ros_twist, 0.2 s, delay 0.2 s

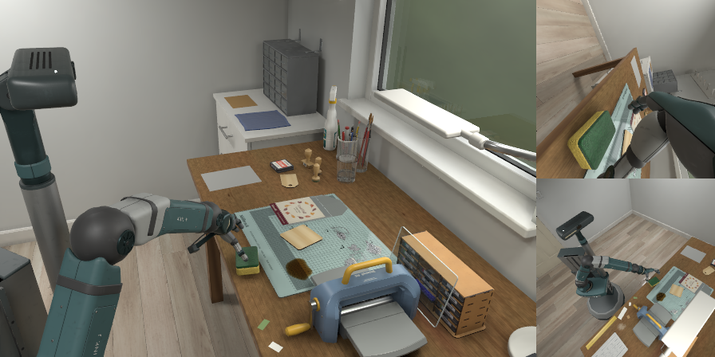R 18 663 85, 39 36 -85, -62 78 5, 96, tips 15 -20 118, 21 114 120, 4 115 120. Camera 559 -225 851, -40 78 -47, 89 45 -1

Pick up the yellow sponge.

twist: {linear: {x: 0.011, y: 0.006, z: -0.103}, angular: {x: 0.00, y: 0.00, z: 0.00}}
gripper: {position: 0.096}
thumb: {thumb_x: -0.001, thumb_y: -0.028, thumb_z: -0.001}
index: {index_x: 0.000, index_y: -0.002, index_z: 0.008}
middle: {middle_x: 0.000, middle_y: -0.036, middle_z: 0.014}
